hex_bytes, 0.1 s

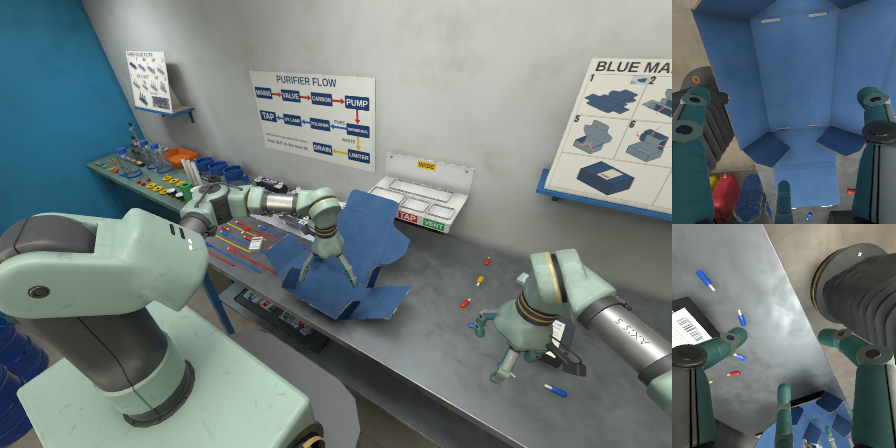R 288 595 331, -8 99 6, -99 -9 7, 90, tips 0 -54 147, 44 26 146, -46 27 147. L -63 653 648, 1 100 1, 21 -1 98, 142, tips 0 91 142, 79 -46 142, -79 -46 142. Base. Camera 784, -5 59 80, 100 8 0

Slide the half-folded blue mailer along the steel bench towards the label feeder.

80080080080080080049F8008008008388217F68008008008408148FD8097F88E9000800800800800800800800800800800800800
